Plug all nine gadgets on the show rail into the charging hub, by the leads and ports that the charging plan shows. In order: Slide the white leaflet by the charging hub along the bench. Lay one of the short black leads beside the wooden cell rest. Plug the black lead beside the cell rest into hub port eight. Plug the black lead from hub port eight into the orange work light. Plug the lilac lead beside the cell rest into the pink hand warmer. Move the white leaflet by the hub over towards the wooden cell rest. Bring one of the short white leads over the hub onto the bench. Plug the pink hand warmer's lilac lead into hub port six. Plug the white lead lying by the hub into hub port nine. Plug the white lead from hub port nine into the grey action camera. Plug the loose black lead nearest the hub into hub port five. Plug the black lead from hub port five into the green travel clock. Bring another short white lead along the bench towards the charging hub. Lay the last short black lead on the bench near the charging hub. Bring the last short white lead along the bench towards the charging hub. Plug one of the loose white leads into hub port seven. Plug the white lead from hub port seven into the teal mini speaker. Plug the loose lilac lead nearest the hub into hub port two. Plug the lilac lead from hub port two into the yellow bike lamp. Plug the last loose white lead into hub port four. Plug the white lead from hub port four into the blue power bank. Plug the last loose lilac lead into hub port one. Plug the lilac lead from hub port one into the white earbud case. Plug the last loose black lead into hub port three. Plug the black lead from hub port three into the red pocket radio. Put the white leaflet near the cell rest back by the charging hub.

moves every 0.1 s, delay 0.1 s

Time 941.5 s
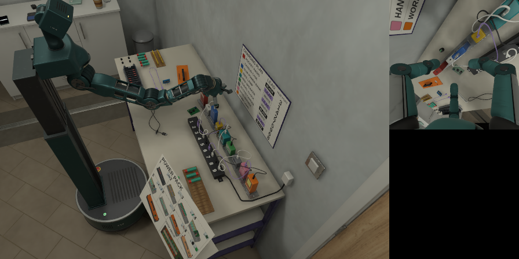C549 R528761534514594530420529447064t500460647i535520647m465520647e447742509

R500474500e501476500
R500478500e500478500
R500478500e500478500
R500478500e500478500
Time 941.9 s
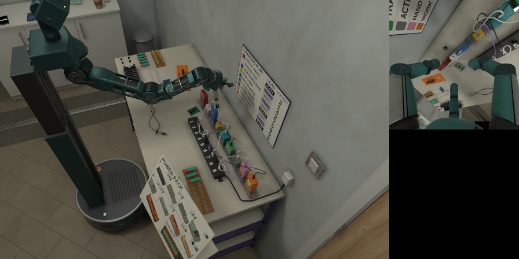C549 R528750534514594530420529447064t500460647i535520647m465520647e447732509

R500477500e500478500
R500479500e500478500
R500478500e500478500
R500479500e500479500
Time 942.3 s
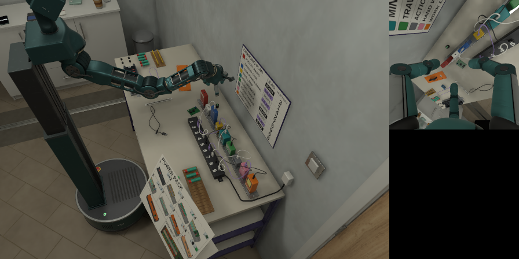C549 R528741534514594530420529447064t500460647i535520647m465520647e447723509

R500480500e500480500
R500480500e500480500
R500480500e500480500
R499483500e499482500
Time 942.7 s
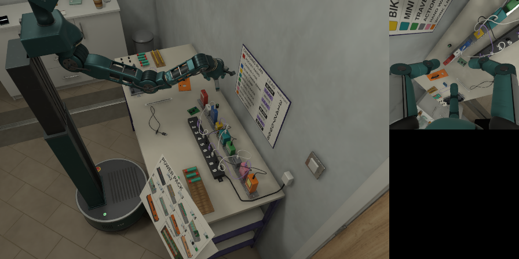C549 R528732534514594530420529447064t500460647i535520647m465520647e447714509

R499488500e498485500
R500495500
hold
hold
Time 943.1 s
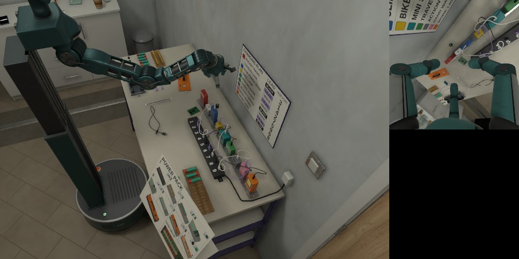C549 R528728534514594530420529447064t500460647i535520647m465520647e447708509

hold
hold
R498502505497494496500t500502497i497498496m503498496
R497507511495487492500t500506492i493496489m508496489
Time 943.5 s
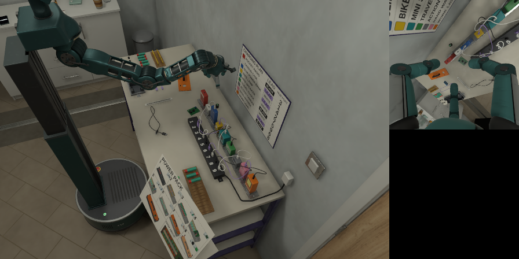C549 R528728534514594530420529447064t500460647i535520647m465520647e447708509

R496513518492480488500t500512490i490494490m510494490
R496516522490475485500t500510492i490494493m510494493
R494518525489472483500i491495498m509495498
R494518525489472482500i490494500m510494500
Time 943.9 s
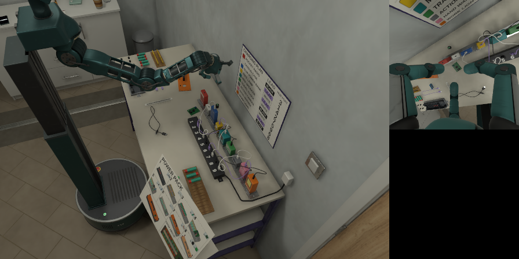C549 R527734541524594524447533422039t500472637i524514637m476514637e445713512

R493519524490472481500t500502500i494497500m504497500
R492519524490472481500t500505500i496497500m505497500
R491520524490472481500t500506500i497498500m504498500
R491520524491472481500t500505500
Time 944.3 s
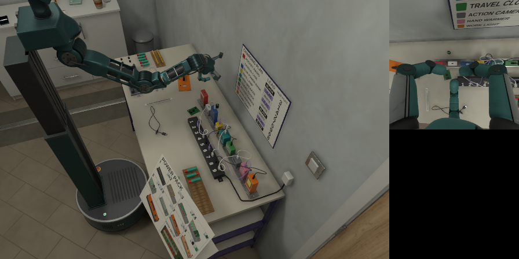C549 R524742552540589522491528404025t500476637i517510637m483510637e440721517

R490520524491472480500t500504500i498499500
R489519524491472480500t500504500
R488519523492471480500t500502500
R487519522492471480500t500502499i496498498m503498498
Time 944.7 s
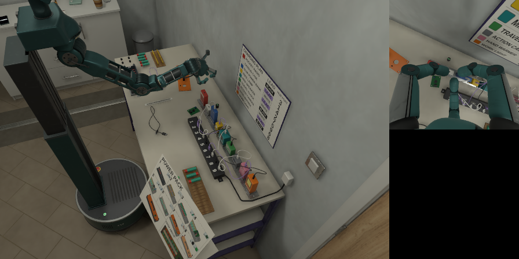C549 R520750562554579530536511407018t500481637i514508637m486508637e435728520

R485519522492472480500t500502500i499500500m500500499
R484518522493472480500t500502500
R483518521493472480500
R482518520493472480500i501501500
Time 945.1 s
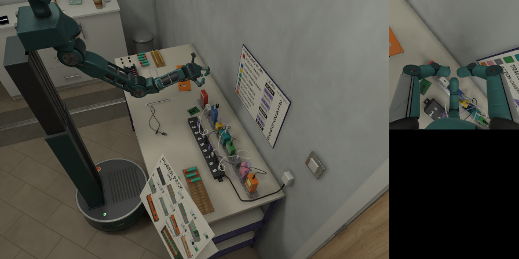C549 R514757572559566546570486430015t500483636i513508636m486508636e430733522

R481517520493471480500
R480517519494471480500
R479516519494471480500
R478515518494471481500
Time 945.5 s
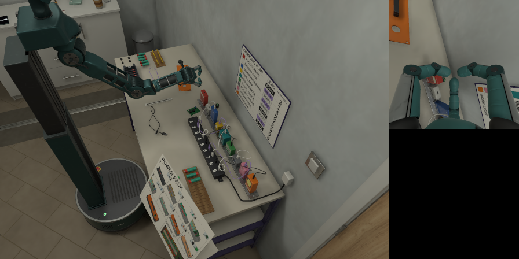C549 R506764580554554564584458465016t500483637i514508636m486508636e426737524

R477514518494471481500
R476514517495471481500
R476513515495471480500
R476513515495471481500
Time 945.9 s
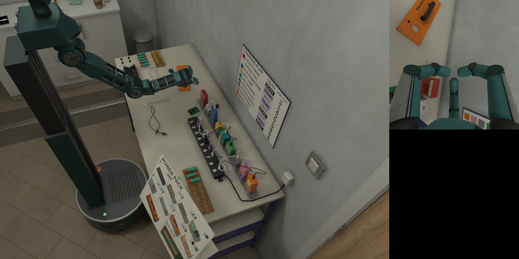C549 R496770588538547579575434503016t500483637i514508636m486508636e423739526

R476513515494470481500
R476512514494470481500
R476511513495470481500
R476512513495470482500
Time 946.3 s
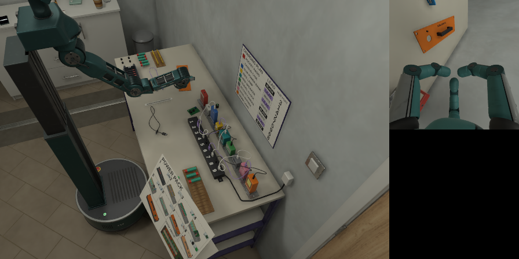C549 R485776594515546587545418535016t500483637i514508636m486508636e422739529

R476512512494470483500
R476512512494470482500
R477511511495470482500
R477511511495469483500
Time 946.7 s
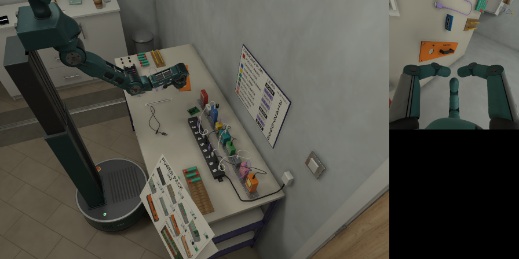C549 R474781599489552585504415553016t500483637i514508636m486508636e420739533

R478511511494469483500
R479512511494470483500
R479512511494470483500
R479512510494469484500
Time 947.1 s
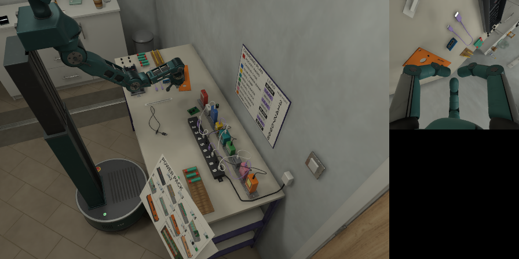C549 R465786603469564570460424551016t500483637i514508636m486508636e418739539

R480512510494469484500
R481512510494469484500
R481512511494469484500
R481512511494469484500
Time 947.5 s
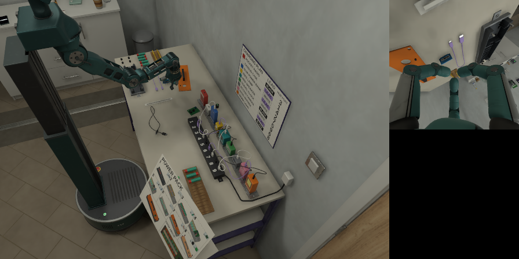C549 R456792607458578547425442530016t500483637i514508636m486508636e414739545

R481512510494469485500
R481512510494469485500
R481512510494470485500
R482512510494470484500
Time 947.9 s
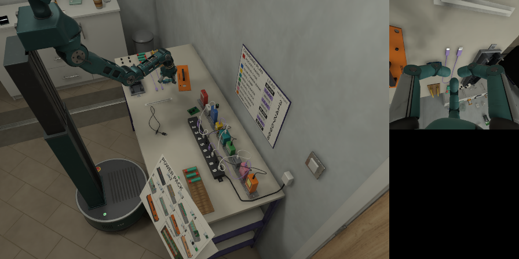C549 R448797610462590520408462496016t500483637i514508636m486508636e408740551

R482512510494469484500
R482512511493469485500
R482512511493469485500
R482512510493470485500
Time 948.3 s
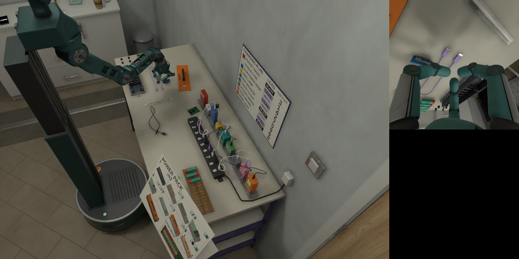C549 R441802614479598497412480457016t500483637i514508636m486508636e400742554

R484510508494473487500
R487508506495478489500
R491506504497484492500
R494504503498489494500
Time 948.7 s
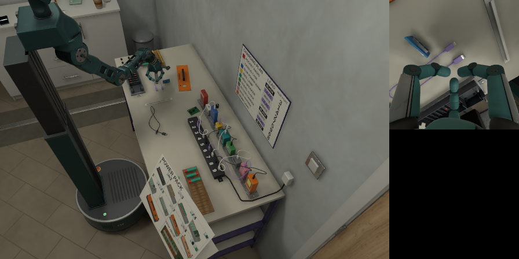C549 R436806617500599485430489429016t500483637i514508636m486508636e392745555

R497502502499494497500
R498502501
R499501500500499500500
hold
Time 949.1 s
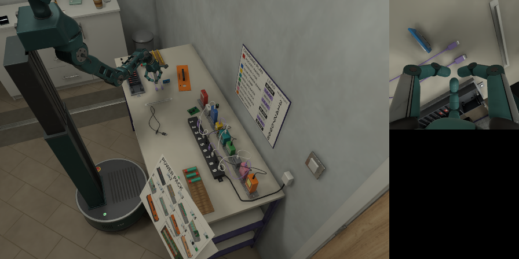C549 R435807618506598484436491424016t500483637i514508636m486508636e390746555

hold
hold
R501506498
R502513495
R502517493500501500500
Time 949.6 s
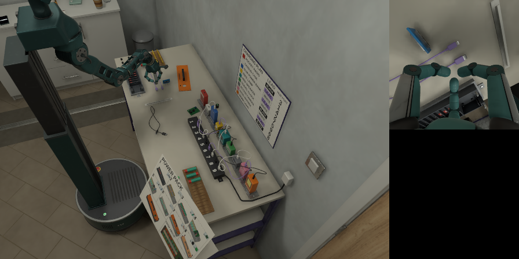C549 R435809617506598483436491424016t500483637i514508636m486508636e390746555

R503517494
R502517496
R501516498
R500513500
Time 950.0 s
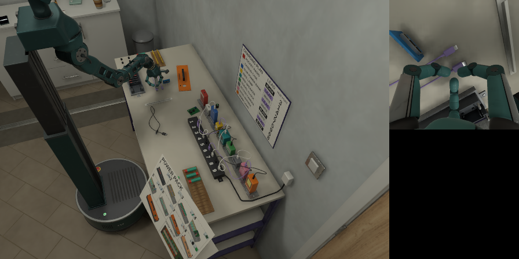C549 R436816615506598483435491424016t500483637i514508636m486508636e390746554

R500510501
R500508501
R499509499
R499509499i501500503
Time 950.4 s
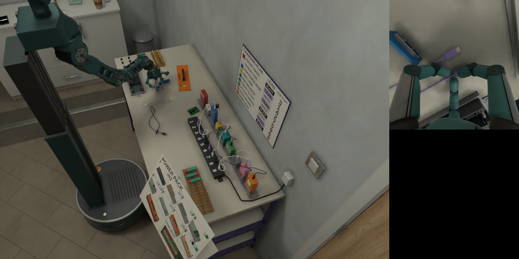C549 R436819615506598484435491424016t500483637i513508634m486508636e391745555

hold
Ri502501505
Ri502501506m500500501
Ri503501507
Rt500501501i504502507
Rt500505500i499500504m504498500
hold
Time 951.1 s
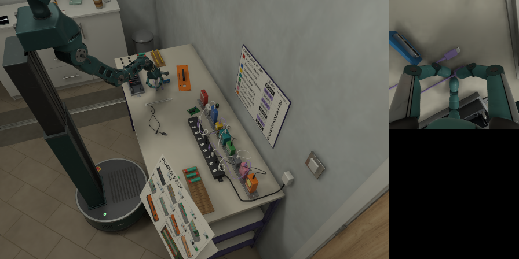C549 R436820615506598484435492424014t500484637i512507633m486508636e391745555

R499508499t500505500m504498500
Rt500505500i499499504m500500501
R499508499m499500500
Rt500500499
Rt500499499i499500504
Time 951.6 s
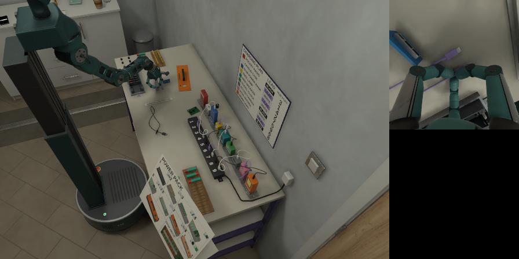C549 R436820615506599484435492424006t500490637i510506632m489506637e391745555

hold
hold
Ri500500505
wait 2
Ri500500505
hold
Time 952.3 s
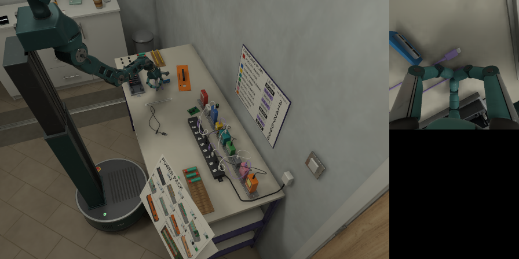C549 R436820615506599484435492424005t500489636i506504631m488507636e391745555

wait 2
Ri500500505
hold
Rt500504498i500500502m505497497
Rt500510493i492496496m513492490
Rt500515488i486492489m520488482
Rt500515488i484491488m519489482
Rm519489482
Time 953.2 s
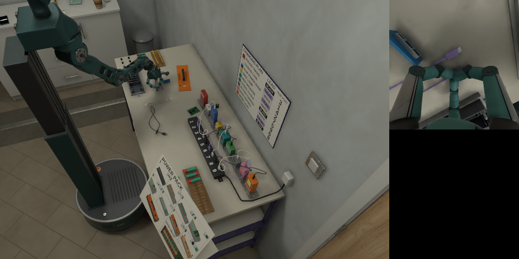C549 R436820616506599484435492424001t500491635i506503630m491505635e391745555

hold
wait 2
R499505497
R499503497
R499500497t500515488
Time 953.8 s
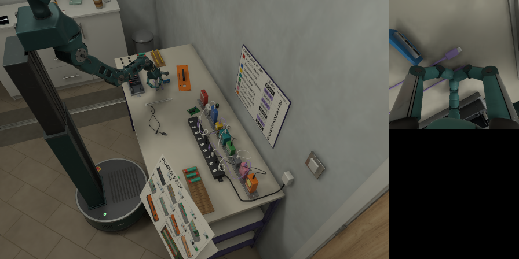C549 R436820616506598484435492424000t500491635i506503630m491505635e391745555

R499497497
R499494498i484491488
R500490499t500515488
R500486499t500512492i488493492m514492487
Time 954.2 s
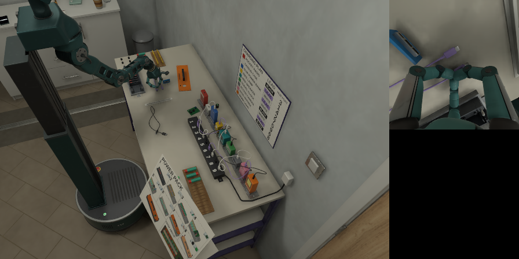C549 R435818615506598483435491424000t500491635i506503632m492505635e390746554

R500481500t500511492m513492488
R500480500
R500480500t500512492m514492488
R500485500
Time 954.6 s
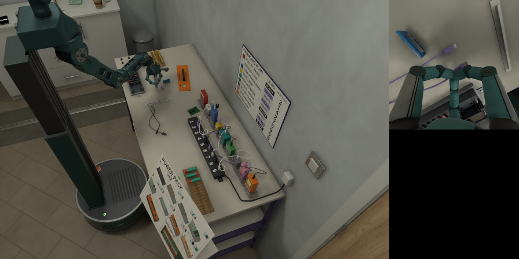C549 R436810615506599484435491424000t500492635i505503633m492505636e390747553

R500491500
R500496500i488493490m514492487
hold
hold
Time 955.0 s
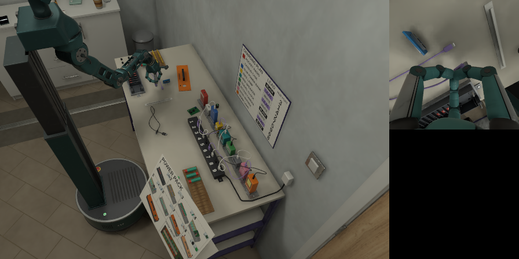C549 R436807615506598484435491424000t500492636i505503634m492505636e390747553

Ri491495497
Ri504502506
Ri506504507
Rt500512490i510506508
Ri513507509
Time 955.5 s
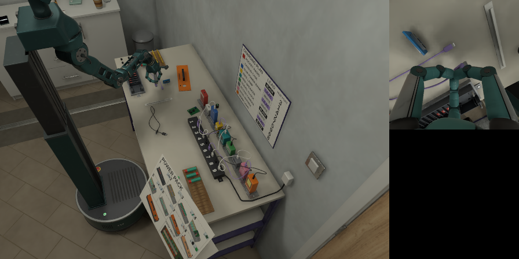C549 R436807615506598484435491424000t500492637i506503635m492505637e390747553

Ri514508508
Ri513508507m515492486
Ri507504505
Ri498499503
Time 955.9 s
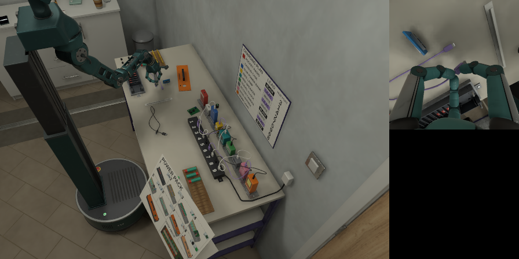C549 R436807615506598483435491424010t500493636i520511644m492505636e390747553

hold
hold
Ri493496501
Ri493496501
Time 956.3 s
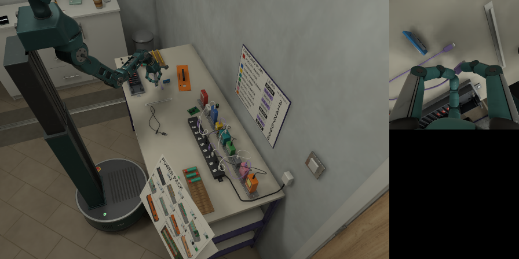C549 R436807615506598483435491424011t500492636i520512648m492505636e390747553

Ri493496501
Ri492496501
Ri492496501
hold
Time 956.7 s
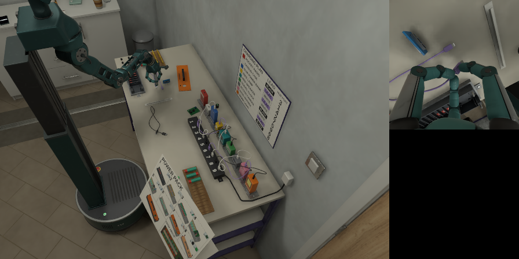C549 R436807615506598483435491424008t500492636i517510651m492505636e390747553

hold
hold
hold
Ri496498499
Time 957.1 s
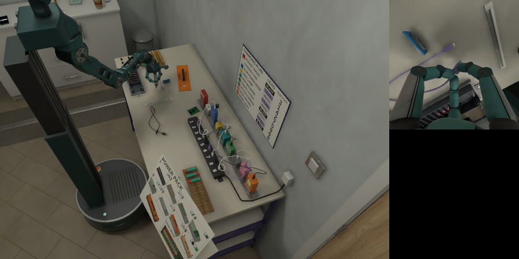C549 R436807615506598483435491424006t500492636i514508653m492505636e390747553

Ri494497499
Ri492496499
Ri491495498
Ri490494496
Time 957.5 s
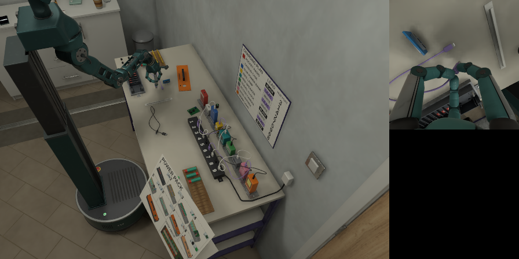C549 R436807615506598483435491424005t500492636i513508654m492505636e390747553

Ri490494494
hold
hold
hold
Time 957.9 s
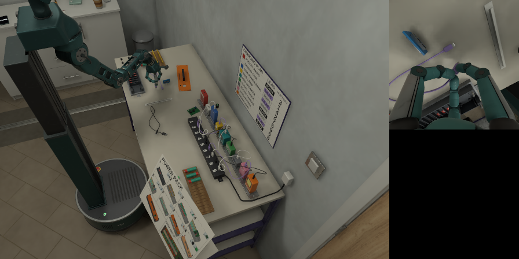C549 R436807615506598484435491424004t500492636i512507653m492505636e390747553

hold
hold
hold
hold
hold
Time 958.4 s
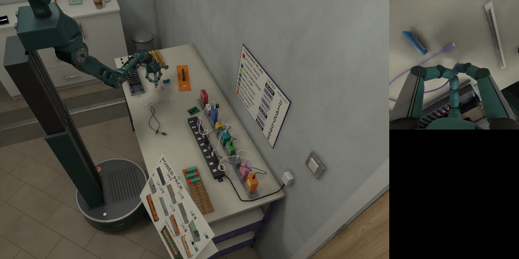C549 R436807615506598483435491424003t500492636i511507653m492505636e390747553

hold
hold
hold
hold
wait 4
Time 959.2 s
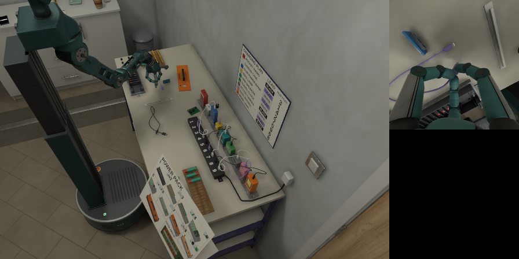C549 R436807615506598483435491424003t500493636i511506653m492505636e390747553

hold
hold
hold
hold
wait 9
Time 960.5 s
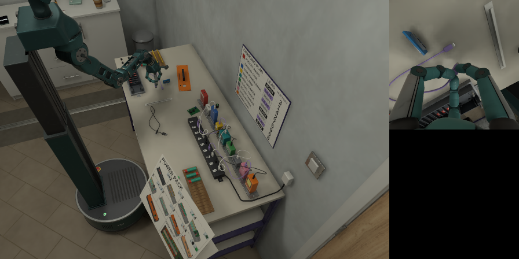C549 R436807615506598483435491424003t500493636i511506653m492505636e390747553

hold
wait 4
Ri503501500
Ri504502500
Ri505503500
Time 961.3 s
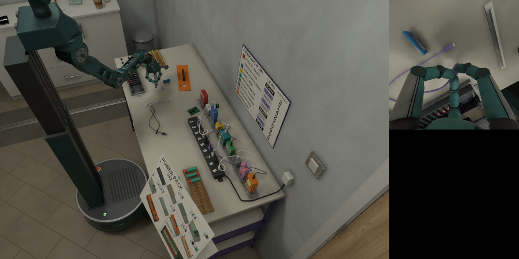C549 R436807615506598483435491424004t500493636i512507653m492505636e390747553

hold
R500498501i501500500
R499496503501500501500i498499500
R497492505
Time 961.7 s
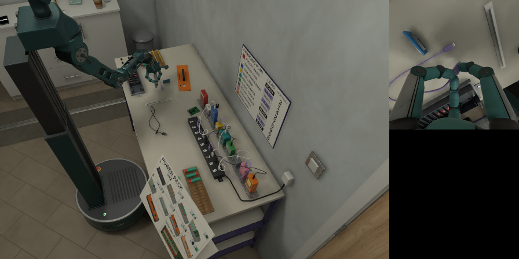C549 R436807615506598484435491424007t500493636i515509652m492505636e390747553

R496489506502500502500
R495484509504499503500
R494480510504499503500
R493476511505499504500
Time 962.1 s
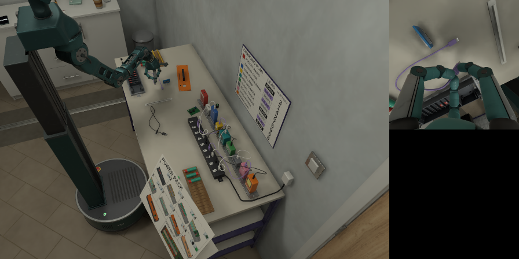C549 R434801618502599488436492423006t500493636i515508653m492505636e390747554

R492472513506500505500
R492468514507499506500i497498500
R492463514507499506500i494497499
R492459513508499506500i493496498
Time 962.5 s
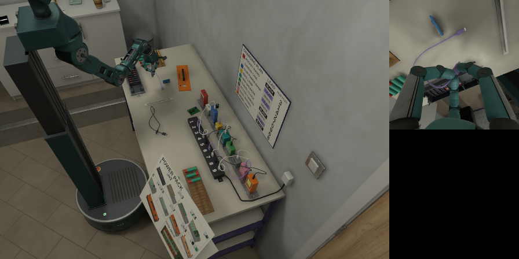C549 R430789624496600497438495422006t500492636i514508653m492505636e391745555

R493454513509499507500i491495497
R493451511510498507500i491495496
R495449509510498507500i491495495
R497449505510498507500
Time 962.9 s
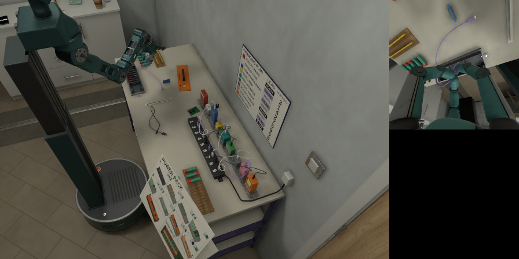C549 R427770630487599510439500420004t500492636i512507654m492505636e394742558

R499448502510498507500
R500448498510498506500
R503447494510498505500
R504448490510498505500
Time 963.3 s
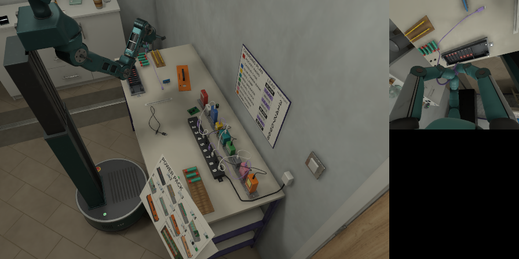C549 R426748630478595524441507419004t500492636i512507653m492505636e400738560

R506449487509498505500
R508450484509498504500
R510451480509498503500
R510453476508499503500
